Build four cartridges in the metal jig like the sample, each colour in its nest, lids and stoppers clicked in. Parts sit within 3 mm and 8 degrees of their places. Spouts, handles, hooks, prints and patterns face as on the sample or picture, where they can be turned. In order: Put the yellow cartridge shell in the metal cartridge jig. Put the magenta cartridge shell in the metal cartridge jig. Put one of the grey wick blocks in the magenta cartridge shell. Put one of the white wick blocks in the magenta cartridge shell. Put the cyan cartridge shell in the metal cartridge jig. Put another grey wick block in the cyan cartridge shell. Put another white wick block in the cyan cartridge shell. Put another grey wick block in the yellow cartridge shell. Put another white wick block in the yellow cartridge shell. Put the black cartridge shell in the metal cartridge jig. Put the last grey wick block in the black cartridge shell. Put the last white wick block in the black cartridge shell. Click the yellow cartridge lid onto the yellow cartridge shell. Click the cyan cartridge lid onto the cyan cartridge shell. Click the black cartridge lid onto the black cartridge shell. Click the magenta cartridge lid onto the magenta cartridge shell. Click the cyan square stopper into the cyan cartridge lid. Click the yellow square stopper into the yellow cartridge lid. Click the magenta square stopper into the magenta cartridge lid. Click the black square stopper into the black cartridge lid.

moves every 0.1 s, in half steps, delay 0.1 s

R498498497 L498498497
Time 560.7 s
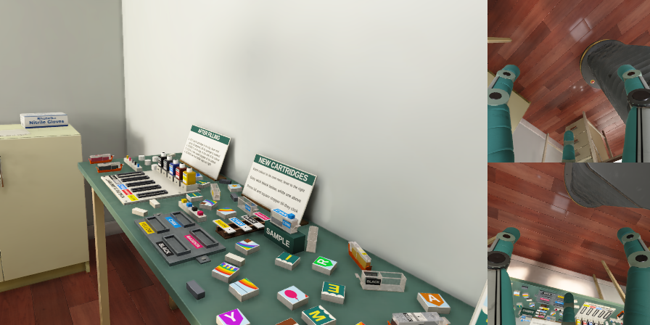C514 R356512342500600500460500592142t500418647i571541647m429541647e372470276 L323520412500600500540500408142t500582647i571459647m429459647e272486453

B501501500
B505502501
B511504502
L503498500 B517507503
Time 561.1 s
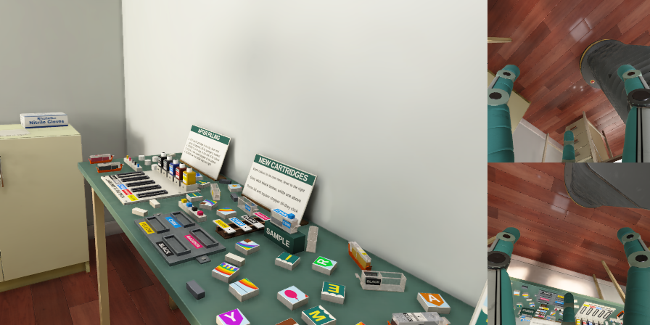C514 R356512343500600500460500592142t500418647i571541647m429541647e373470277 L323520412500600500540500408142t500582647i571459647m429459647e272487453

B522510504
B527512505
B532513506
B536515506
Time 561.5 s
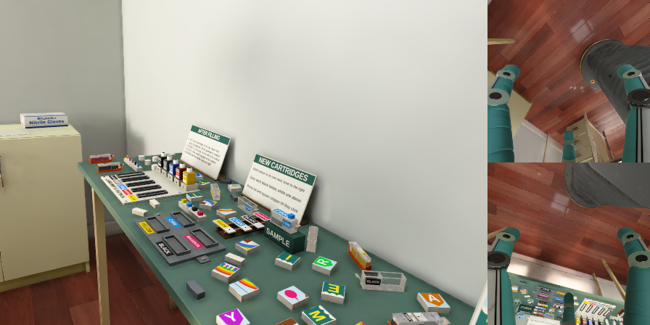C514 R363512352500600500459500591142t500418647i571541647m429541647e380470285 L330520421500600500541500409142t500582647i571459647m429459647e277487460

B541518507
B545520508
R500498500 B549521509
B551522509
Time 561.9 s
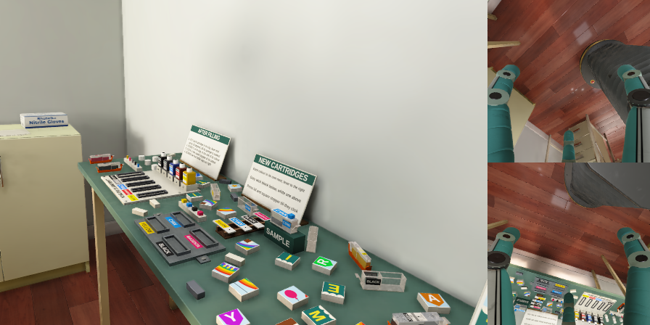C514 R375512367500600500457500590142t500418647i571541647m429541647e392470300 L340520436500600500543500410142t500582647i571459647m429459647e286486473

B554524510
B557525510
B559525511
B561526511
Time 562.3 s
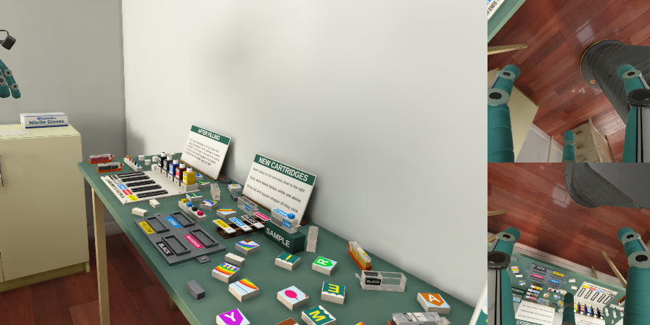C514 R392512392500600500454500589142t500418647i571541647m429541647e413470327 L355520459500600500546500411142t500582647i571459647m429459647e301486496

B561527511
B562527511
B562527511
B561526511
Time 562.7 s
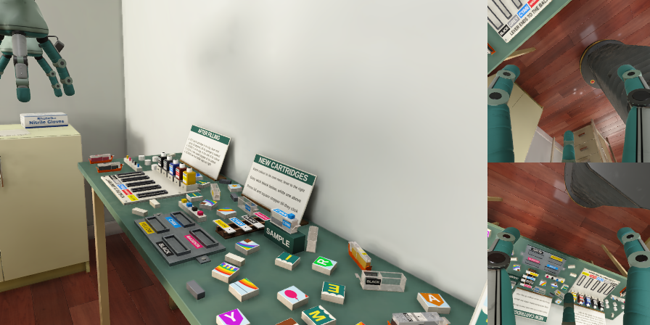C514 R407512413500600500452500588142t500418647i571541647m429541647e427470345 L367520479500600500549500413142t500582647i571459647m429459647e311486512

B560526511
B558525511
B557525510
B554523510
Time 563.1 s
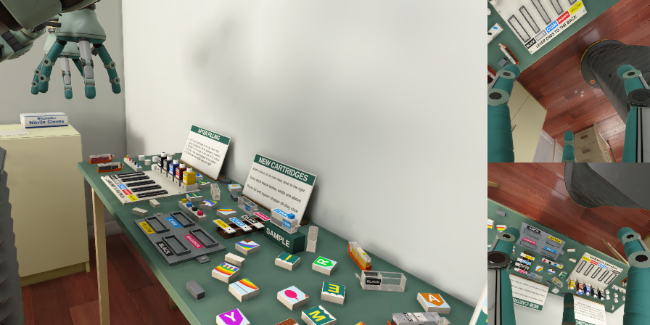C514 R422512437500600500449500586142t500418647i571541647m429541647e445470370 L380520502500600499551500414142t500582647i571459647m429459647e323486533

B551522509
B547520509
B544519508
B540517507
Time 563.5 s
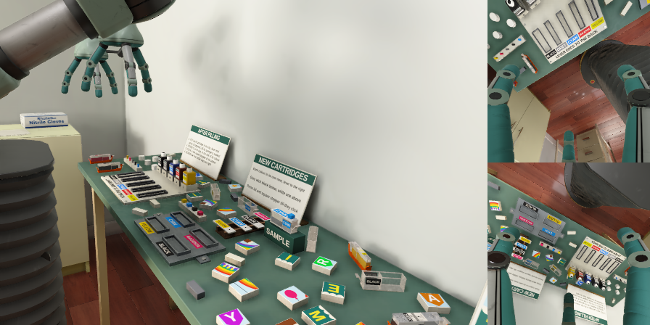C514 R435512460500600500447500584142t500418647i571541647m429541647e462470396 L392520523500600499554500416142t500582647i571459647m429459647e335486556

B535515506
B530513505
B525511505
B520509504
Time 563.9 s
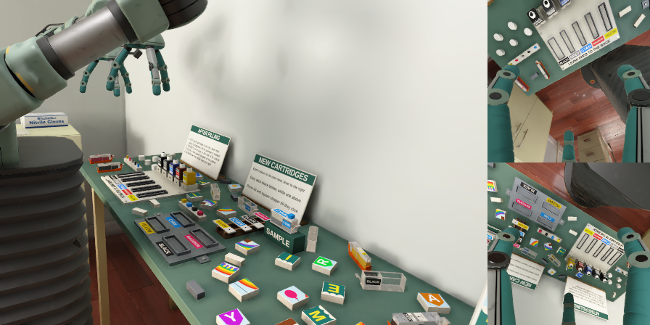C514 R442512471500600500445500584142t500418647i571541647m429541647e468470407 L398520535500600499555500416142t500582647i571459647m429459647e340486565

B515506503
B510504501
hold
hold
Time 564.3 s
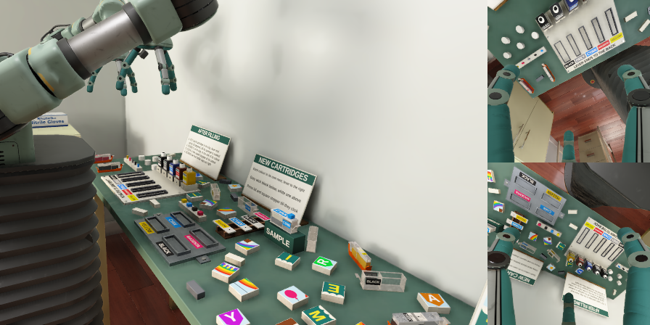C514 R445512477500600500445500583142t500418647i571541647m429541647e473470414 L400520540500600499555500417142t500582647i571459647m429459647e343486571

hold
hold
hold
hold
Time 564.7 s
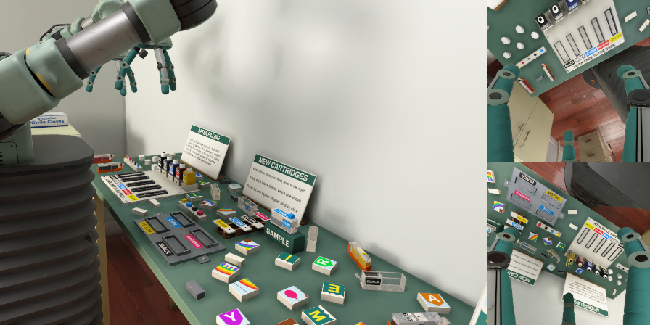C514 R444512476500600500445500583142t500418647i571541647m429541647e473470414 L400520539500600500555500417142t500582647i571459647m429459647e343486571

R508510504500494500500t500508500i493496500m507496500 L497508502500492500500t500492500i493504500m507504500
R514522509501486502500t500512500i490494500m510494500 L489516506500486500500t500488500i489506500m511506500
R521534514501480502500t500511500i490494500m510494500 L484526509500478500500t500489500i490506500m510506500
R523538518501478502500t500509499i491495499m509495499 L485530514498476501500t500491500i491505500m509505500
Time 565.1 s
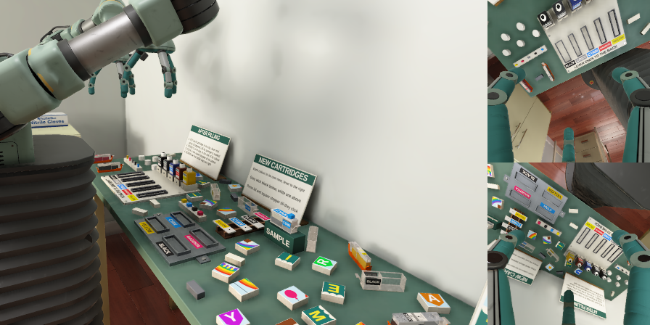C514 R446515478499600500441500580128t500428647i563536647m437536647e473471415 L399522541500600499560500420129t500573647i563464647m437464647e342488571

R525540516501478502500t500506500i491495500m509495500 L485532514500474503500t500494500i490506500m510506500
R526540518502478503500t500505500i491495500m509495500 L485532514500474503500t500495500i490506500m510506500
R526540518502478503500t500505500i490494500m510494500 L485532514501474502500t500495500i491505500m509505500
R526538518501476502500t500507500i490494500m510494500 L485532514500474500500t500493500i490506500m510506500
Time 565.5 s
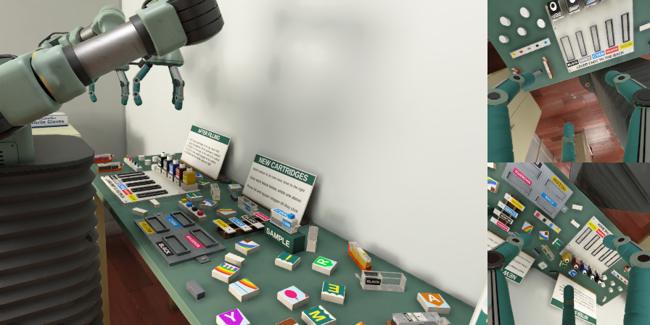C514 R451522482498600500430498571107t500436647i552530647m448530647e476476417 L397528544499600499572500431106t500564647i551470647m449470647e338492573

R523538518501476502500t500508500i490494500m510494500 L484532515498474501500t500492500i490506500m510506500
R523538518501478502500t500508500i490494500m510494500 L484532515498472501500t500492500i490506500m510506500
R523540518501478502500t500508500i490494500m510494500 L484532515498472501500t500492500i490506500m510506500
R526540518501478502500t500508500i490494500m510494500 L485530514500474500500t500492500i490506500m510506500
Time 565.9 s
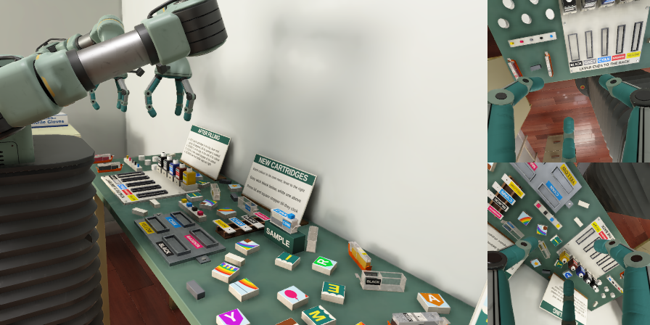C514 R455530486496600500421497561082t500445647i540523647m460523647e478481419 L394535547499600498583500444083t500555647i540477647m460477647e334497574

R526540518501478502500t500509500i489494500m511494500 L485530514500474500500t500491500i489506500m511506500
R524540519501478502500t500511500i491495500m509495500 L485532514500474500500t500490500i489506500m511506500
R524538519501478502500t500512500i495497500m505497500 L484532515498474501500t500488500i489506500m511506500
R524538519501476502500t500512500i497498500m503498500 L484532515498474501500t500488500i495503500m505503500
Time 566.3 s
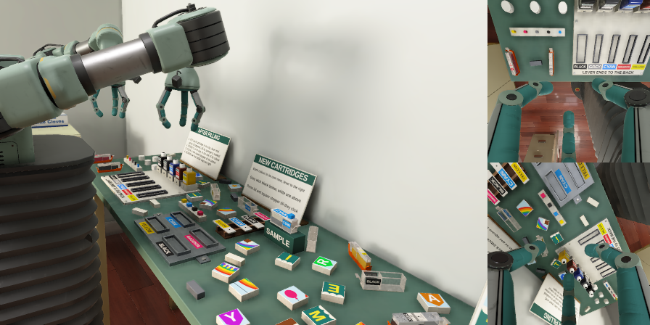C514 R460537490495600500413496549057t500457647i529517647m471517647e479485421 L391541550499600497591500458056t500544647i528484647m472484647e330502575

R524538519501478502500t500502499i498499499m502499499 L484530515498474501500t500487500i495503500m505503500
R525540516500478503500t500503499i493496498m507496498 L484532512500474500500t500487500
R525540516500478503500t500504500i499500500m501500500 L485532514500474500500t500497499i494503498m506503498
R526538518501476502500t500504500 L485532514500474500500t500495498i491505497m509505497
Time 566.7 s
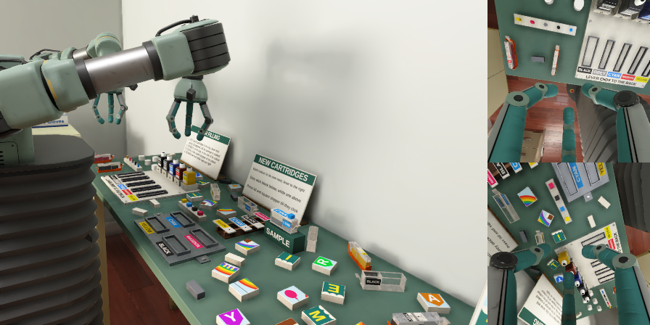C514 R465545494493600499407494536046t500464646i525514646m475514646e480490424 L388547553499600496596500474037t500528647i522487647m478487647e325507575

R524538519501478502500t500504501 L484530515498474501500t500497499i498501499m502501499
R524538519501478502500t500501500i498499500m502499500 L484530515497474500500t500493499i496502499m503502499
R524538519500478503500t500502500i501500500m499500500 L484532515497474500500t500492498i494503497m506503497
R524540519500478503500 L485532514500474500500t500501501i503499501m497499501
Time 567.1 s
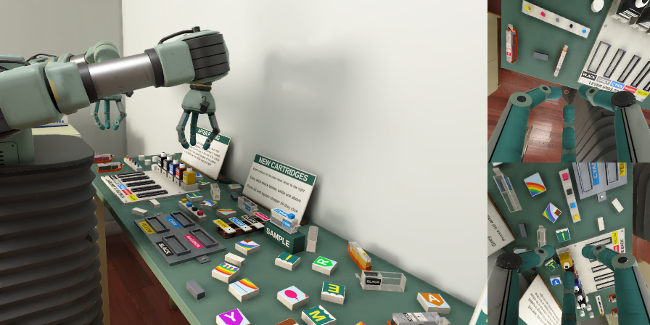C514 R469552498492600498403492522044t500468647i525515647m475515647e480494427 L386553556499600494599500490026t500523646i517490645m483490645e320510575

R524538519501478502500 L485532514500474500500t500502501i506497502m495497502
R525540516501478502500 L485532514500474500500
R525538516501476502500 L484532515499474498500
R526538518498476501500 L484532515500474500500
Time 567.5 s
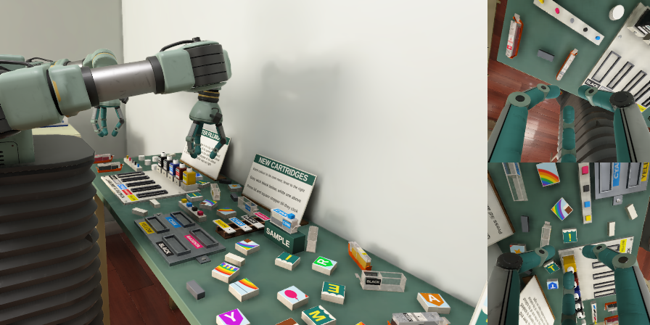C514 R474560501491599497401491508045t500469646i527515647m473515647e479498432 L383560559500600494600500506031t500524646i520488646m480488646e315514574

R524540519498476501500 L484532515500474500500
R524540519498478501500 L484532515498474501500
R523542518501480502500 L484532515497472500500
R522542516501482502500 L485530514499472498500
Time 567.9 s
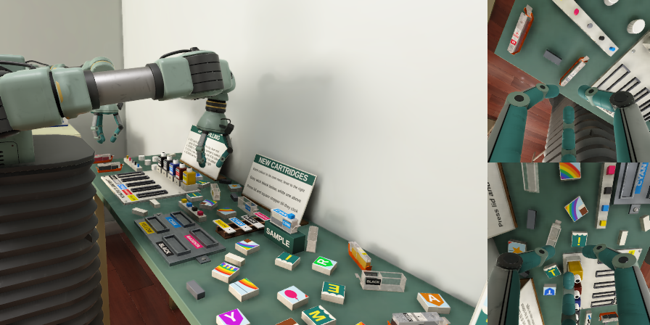C514 R479568505490599494401489494045t500469646i527515647m473515647e477503438 L380566563501600493597500523032t500524646i521488646m479488646e311516572

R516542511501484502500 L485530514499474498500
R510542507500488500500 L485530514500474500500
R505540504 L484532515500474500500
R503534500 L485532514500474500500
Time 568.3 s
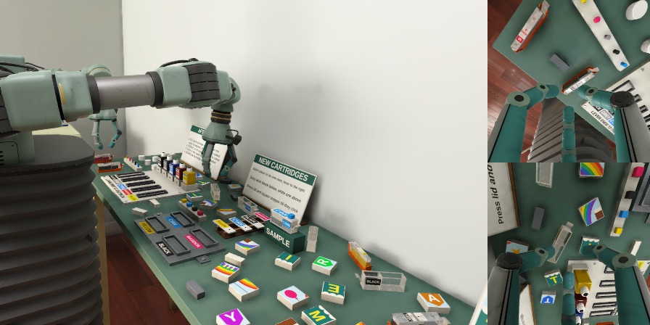C514 R482576508489599493402489484045t500469646i527515647m473515647e475508442 L378572566503600492592500539032t500524646i521488646m479488646e306518571

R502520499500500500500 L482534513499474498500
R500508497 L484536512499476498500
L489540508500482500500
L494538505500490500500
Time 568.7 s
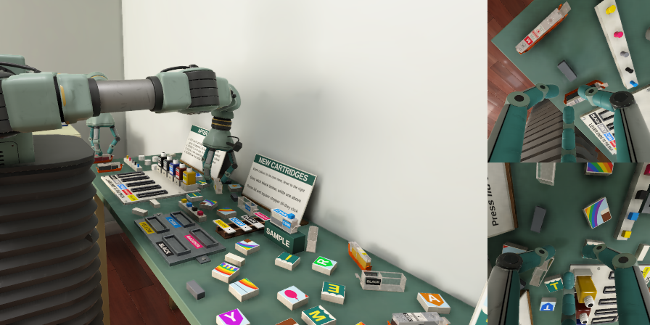C514 R482580508489599493402488484045t500469646i527515647m473515647e475511443 L375580569505600492584500554032t500524646i521488646m479488646e302519569

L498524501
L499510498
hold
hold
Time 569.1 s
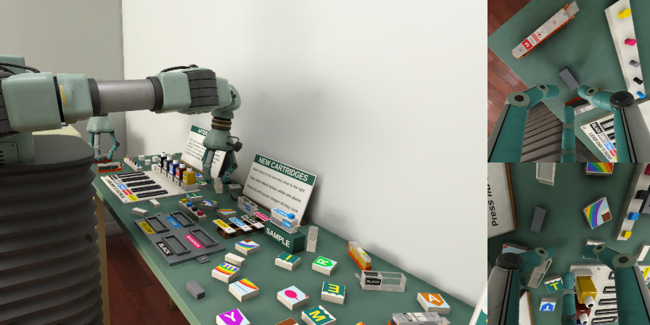C514 R482580508489599493402488484045t500469646i527515647m473515647e475511443 L375584569505600492583500555032t500524646i521488646m479488646e302520569

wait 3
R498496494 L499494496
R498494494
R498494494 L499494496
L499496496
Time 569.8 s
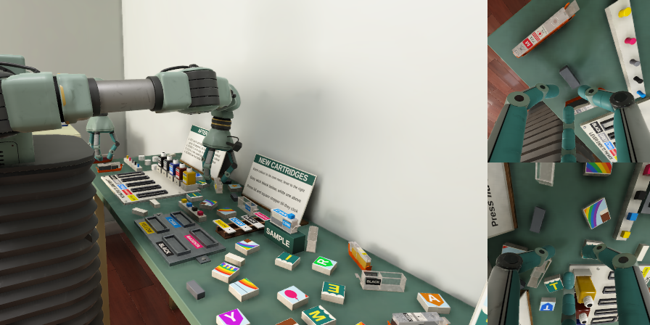C514 R482579508490599493402489484045t500469646i527515647m473515647e475511443 L375584569505600492583500555032t500524646i521488646m479488646e301520569

hold
hold
R499498516502498496500
R502496536505498494500
R502494563509496488500
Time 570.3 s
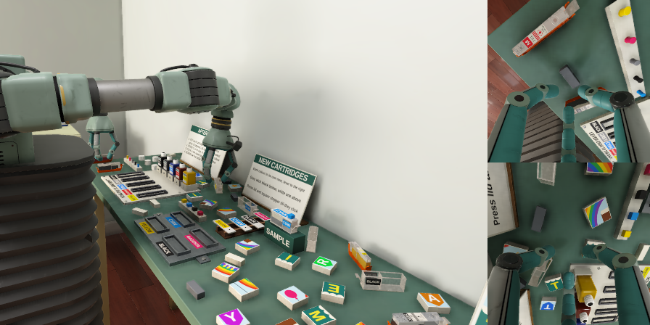C514 R482579509491599494402490483045t500469646i527515647m473515647e475511443 L375584569505600492583500555032t500524646i521488646m479488646e301520569

R505494574509498486500
R503494570508498487500
R504494552507498490500
R502494529
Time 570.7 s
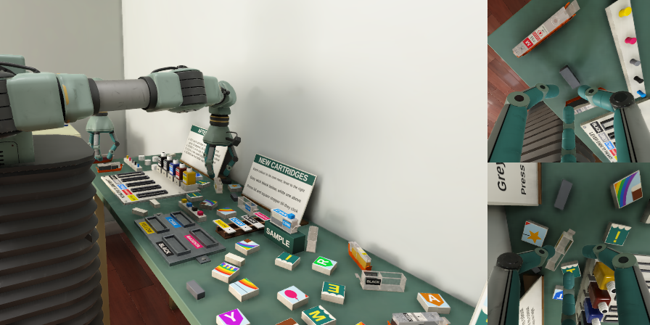C514 R483579523498600498402498482045t500469646i527515647m473515647e467512454 L374584569505600492583500555032t500524646i521488646m479488646e301520569

R502496509
hold
L500496497
hold
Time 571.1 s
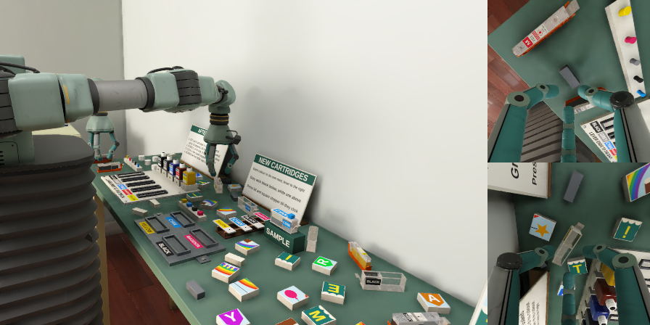C514 R484579525500600500402500481045t500469646i527515647m473515647e464512457 L375584569505600492583500555032t500524646i521488646m479488646e301520569

R498500497
R498510497
R496524498
R496534498
R498536497
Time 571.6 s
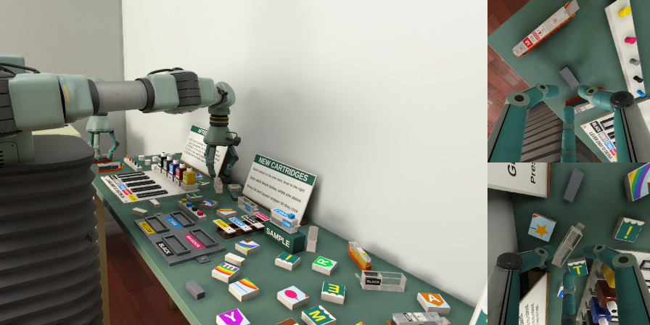C514 R484580525500600500402500481045t500469646i527515647m473515647e464514458 L375584569505600492583500555032t500524646i521488646m479488646e301520569

R498530497
R499526496
R498516497
R499508496
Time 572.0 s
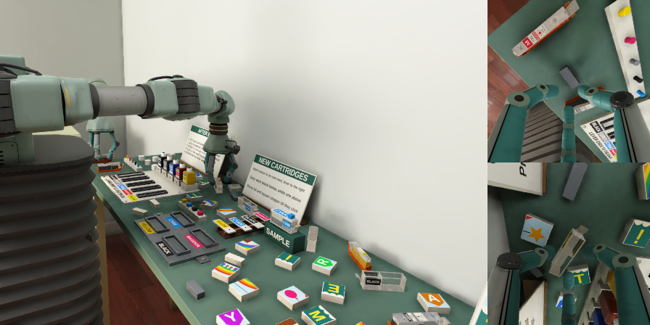C514 R483587526500600500402500481045t500469646i527515647m473515647e463518458 L375584569505600492583500555032t500524646i521488646m479488646e301520569

hold
hold
Rt500504500i496498500m504498500
Rt500505500
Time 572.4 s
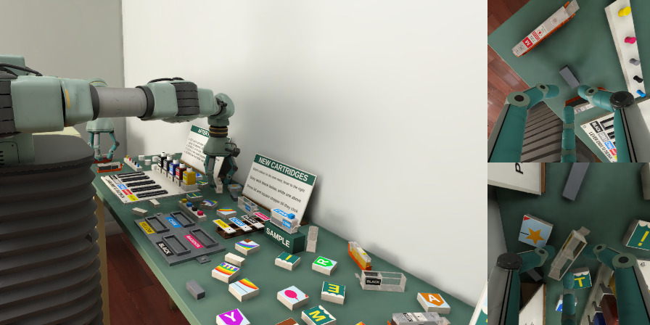C514 R483588526500600500402500481045t500469646i527515647m473515647e463519459 L375584569505600492583500555032t500524646i521488646m479488646e301520569

Rt500505500i496498500m504498500
Rt500505500i496497500m504497500
Rt500501500i498499500m502499500
Rt500504499i494496498m506496498
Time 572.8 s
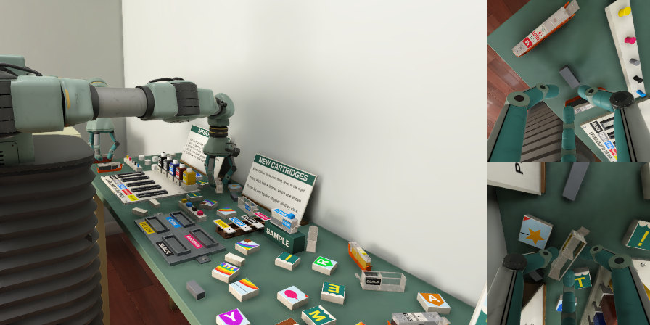C514 R483588526500600500402500481034t500476646i522512647m478512647e463519458 L375584569505600492583500555032t500524646i521488646m479488646e301520569

Rt500501499i498499499m502499499
Rt500505499i495497498m505497498
Rt500507498i492495497m508496497
Rt500508497i490494496m510495496
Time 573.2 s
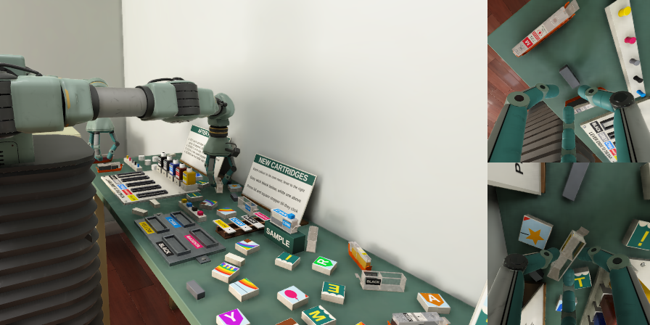C514 R483588526500600500402500481028t500477646i519511646m481511646e463519458 L375584569505600492583500555032t500524646i521488646m479488646e301520569

Rt500508497m509494496
R498488497t500508497i491495496
R498478497
R498464497i492494496
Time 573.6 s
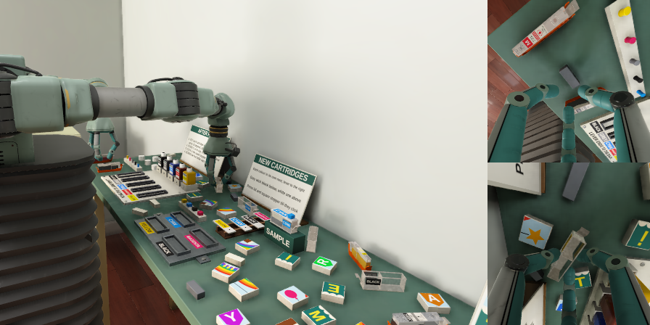C514 R483588526500600500402500481025t500478646i517511645m484510645e463519458 L375584569505600492583500555032t500524646i521488646m479488646e301520569

R498456494
R498456494
R498464494i494494497m506495497
R498476497
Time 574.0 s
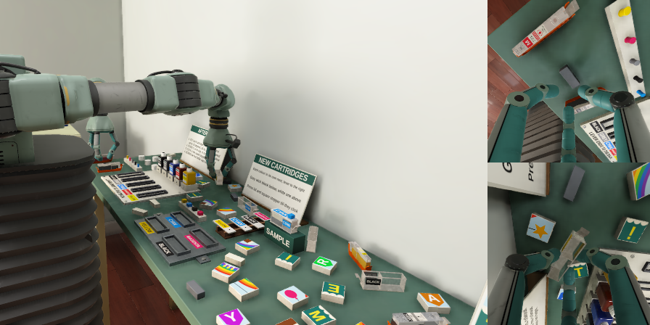C514 R483581526500600500402500481024t500478646i517511645m484510645e464514458 L375584569505600492583500555032t500524646i521488646m479488646e301520569

hold
hold
Rt500507497i494495497m506496497
hold
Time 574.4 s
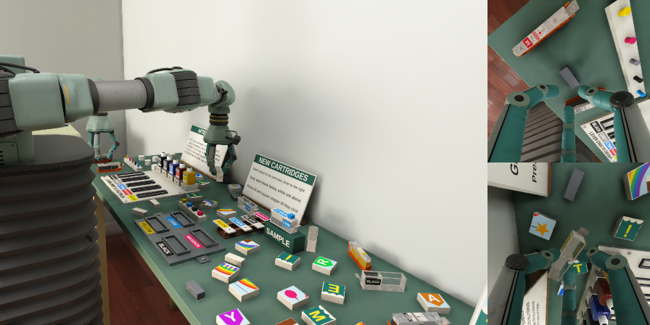C514 R483579526500600500402500481025t500478646i517510645m484510645e463513458 L375584569505600492583500555032t500524646i521488646m479488646e301520569

hold
hold
R498476494
R496458491
R487448470502498499500i493495497m506495497
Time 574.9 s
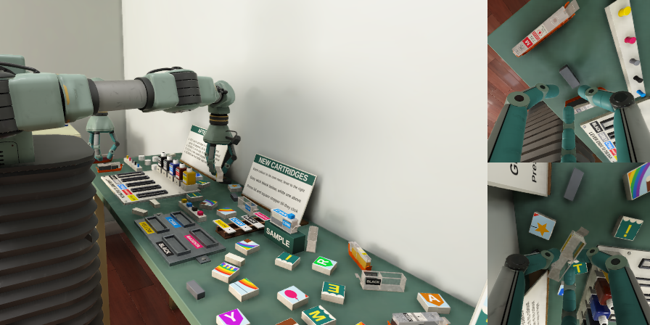C514 R483578526500600500402500481024t500478646i517510645m484511645e463512458 L375584569505600492583500555032t500524646i521488646m479488646e301520569

R477456442500492500500
R465472414500488500500
R459490398500486500500
R453502390500484500500
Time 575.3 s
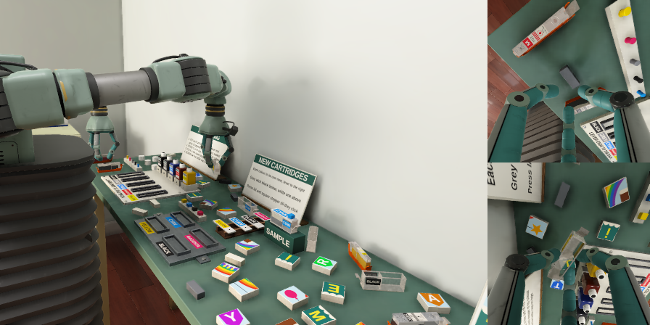C514 R480571518500600500403500477024t500478646i517511645m484511645e471505447 L375584569505600492583500555032t500524646i521488646m479488646e301520569

R453506388499484498500
R451506387499482498500e542500406
R452508386499484498500
R451508384500482500500
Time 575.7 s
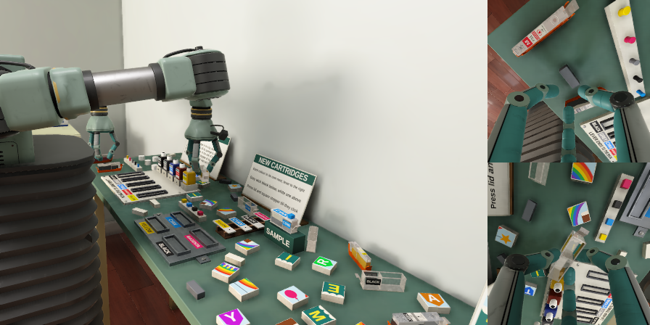C514 R472571498502600500405502468024t500478646i517511645m484511645e481502429 L375584569505600492583500555032t500524646i521488646m479488646e301520569

R452508386498484501500
R452508386500482500500
R451508387497484500500
R452508386499482498500
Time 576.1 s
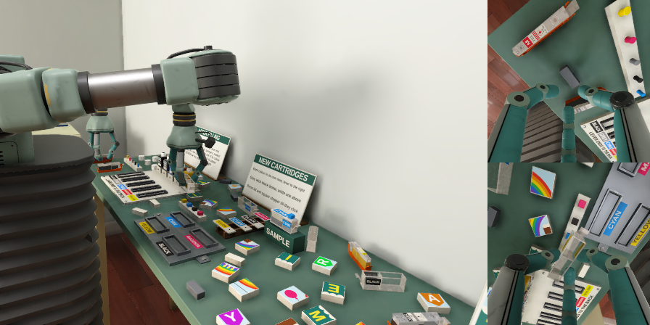C514 R463574475503600501410503457024t500478646i517511645m484511645e487503408 L375584569505600492583500555032t500524646i521488646m479488646e301520569

R453506388499484498500
R454510392500484500500
R459512401500486500500
R469522426498488501500
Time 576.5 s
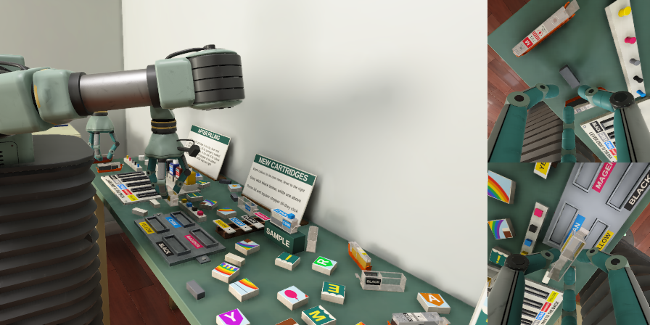C514 R455575458504600501414504449024t500478646i517511645m484511645e488504398 L375584569505600492583500555032t500524646i521488646m479488646e301520569

R481530454
R490526480
R497514492
hold
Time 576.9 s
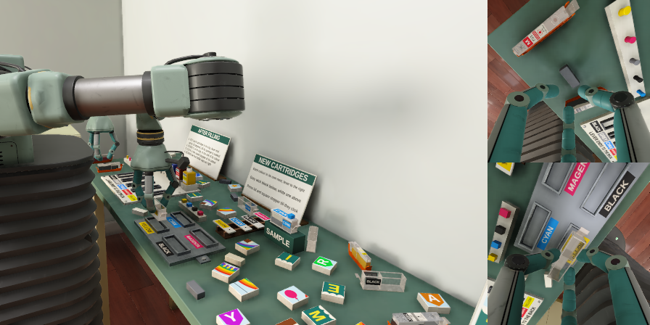C514 R451580448503600501417503444024t500478646i517511645m484511645e488507391 L375584569505600492583500555032t500524646i521488646m479488646e301520569

hold
hold
R500510500
R500522500499500498500
R498526501
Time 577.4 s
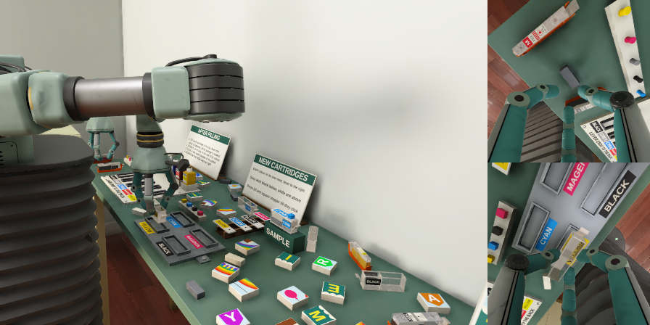C514 R451581448503600500417503444024t500478646i517511645m484511645e489509392 L375584569505600492583500555032t500524646i521488646m479488646e301520569

R500520500
R499514498
R500512497
hold
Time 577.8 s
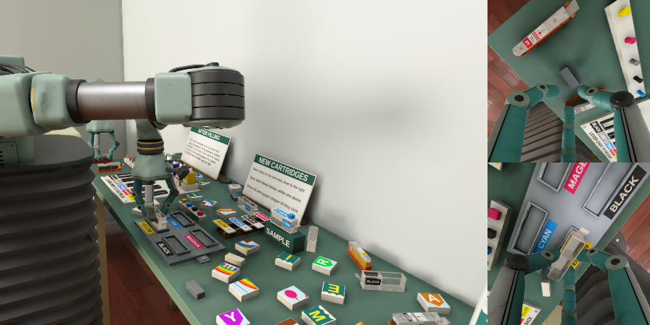C514 R451585448504600500417503444024t500478646i517511645m484511645e489511393 L375584569505600492583500555032t500524646i521488646m479488646e301520569

hold
hold
Rt500505498i495496498m505497498
Rt500502499i498499499m502499499
Rt500499500i501500500m499500500
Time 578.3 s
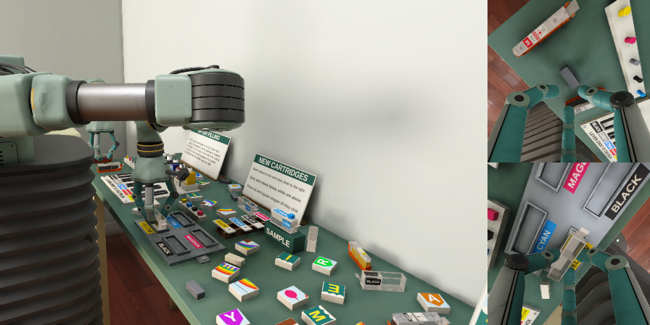C514 R451586448504600500417503444025t500478646i517511646m484511645e489511393 L375584569505600492583500555032t500524646i521488646m479488646e301520569

Rt500498500i502501500m498501500
Rt500497500i503501500m497501500
Rt500496500i504502500m496502500
Rt500495500i506503500m494503500
Rm494502501
